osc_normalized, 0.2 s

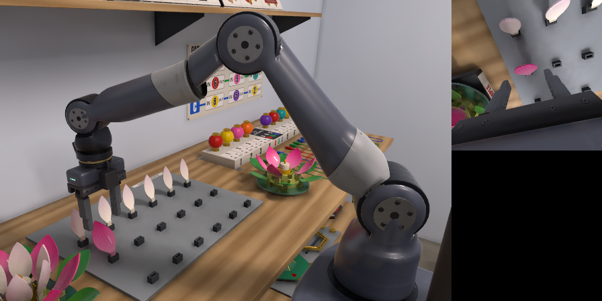R 572 217 109, -5 -1 -100, 3 -100 0, 64. Base. Camera -26 664 525, 51 -79 -34, -83 -56 4

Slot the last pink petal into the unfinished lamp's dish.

[0.002, -0.001, -0.113, 0.006, -0.011, -0.016, -0.16, 0.000, 0.000, 0.000]
